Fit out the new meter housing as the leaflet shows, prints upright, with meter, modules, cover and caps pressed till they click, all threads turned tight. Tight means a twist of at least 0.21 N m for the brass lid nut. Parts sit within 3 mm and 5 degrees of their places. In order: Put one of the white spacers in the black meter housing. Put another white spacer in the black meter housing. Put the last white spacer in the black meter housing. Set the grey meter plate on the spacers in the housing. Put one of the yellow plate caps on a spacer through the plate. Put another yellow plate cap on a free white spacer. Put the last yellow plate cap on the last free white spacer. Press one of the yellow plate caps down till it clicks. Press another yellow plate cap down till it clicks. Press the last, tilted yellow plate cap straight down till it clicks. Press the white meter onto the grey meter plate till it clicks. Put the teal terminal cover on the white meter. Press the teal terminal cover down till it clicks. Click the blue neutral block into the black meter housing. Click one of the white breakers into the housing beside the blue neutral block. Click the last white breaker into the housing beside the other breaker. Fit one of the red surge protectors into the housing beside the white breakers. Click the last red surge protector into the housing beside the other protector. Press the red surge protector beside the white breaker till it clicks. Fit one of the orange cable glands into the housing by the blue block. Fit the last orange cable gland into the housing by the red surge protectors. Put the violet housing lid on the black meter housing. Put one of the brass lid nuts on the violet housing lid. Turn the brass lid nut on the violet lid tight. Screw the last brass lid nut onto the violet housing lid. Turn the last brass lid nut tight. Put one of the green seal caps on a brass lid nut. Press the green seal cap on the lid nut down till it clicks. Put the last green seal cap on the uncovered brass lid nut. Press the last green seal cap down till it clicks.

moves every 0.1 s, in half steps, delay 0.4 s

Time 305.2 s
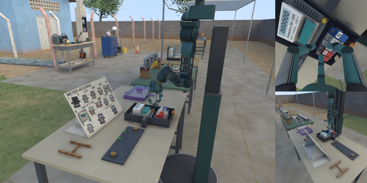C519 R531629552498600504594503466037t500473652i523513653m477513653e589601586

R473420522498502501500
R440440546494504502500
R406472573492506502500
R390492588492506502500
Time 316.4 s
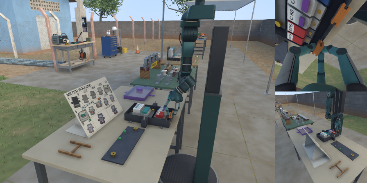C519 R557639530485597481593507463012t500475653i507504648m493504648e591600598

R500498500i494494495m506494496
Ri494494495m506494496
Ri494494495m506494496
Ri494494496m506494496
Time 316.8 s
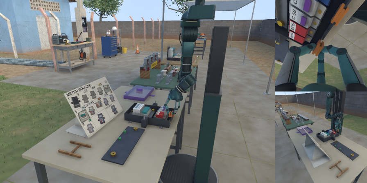C519 R557638530485597481593507463012t500475653i508504648m493504648e591600598

Ri494494496m505494496
Ri494493496m505494496
Ri494493496m505494496
Ri494493495m505494496
R500500500507500496500i495493495m505494496
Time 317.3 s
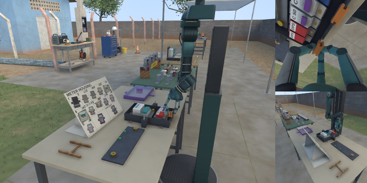C519 R557638530485597481593507463012t500475653i508504648m493504648e591600598

R502502499513500494500i495493495m505493496
R501502498515500494500i495493496m505493496
R501502498513500494500i495493496m505493496
R500504500509500495500i495493496m505493496
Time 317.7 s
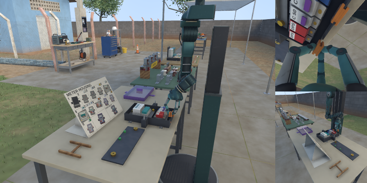C519 R558638530486598483593507463012t500475653i507504648m493504648e591600596

R500506500506500498500i495493496m505493496
R500506500i495492496m505493496
R500506500502500499500i495492496m505493496
R500508500i495492496m505493496
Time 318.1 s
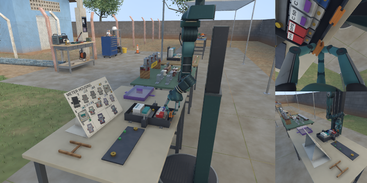C519 R558638530490599492593507464012t500475653i508504648m493504648e590601591

R499508498504500499500i496492496m504493496
R500504500506500498500i496492496m504493496
R500502500507500496500i496492496m504493496
R499502498509500495500i496492496m504493496
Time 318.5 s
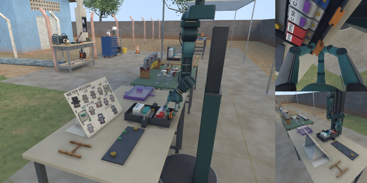C519 R558640530490599494593507464012t500475653i507504648m493504648e590601590

R499504498510500497500i496492496m504493496
R499508496510500497500i496492496m504493496
R499510498508500498500i496492496m504493496
R499510498i496492496m504492496
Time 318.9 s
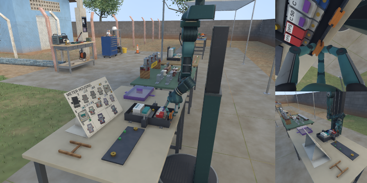C519 R558641530493600500593507464012t500475653i507504648m493504648e590601587

R500512500i496492496m504492496
R500512500i496492496m503492496
R500512500499500498500i497492496m503492497
R500512500i497492496m503492497
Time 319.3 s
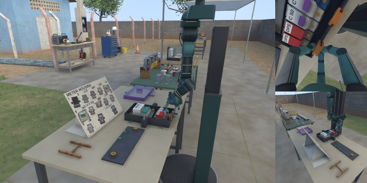C519 R558643530494600505593507465012t500475653i507504648m493504648e589601584

R500512500i497492496m503492497
R500510500i497492496m503492496
R500508500i497492496m503492496
R500508500i497492496m503492496
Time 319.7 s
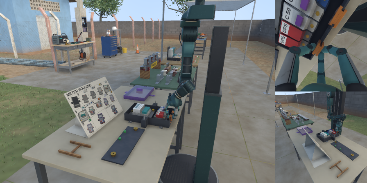C519 R558646530495600505593507465012t500475653i508504648m493504648e589601585

R500506500i497492497m503492497
Rt500521491i497492497m503492497
Ri497492497m503492497
Ri497492497m503492497
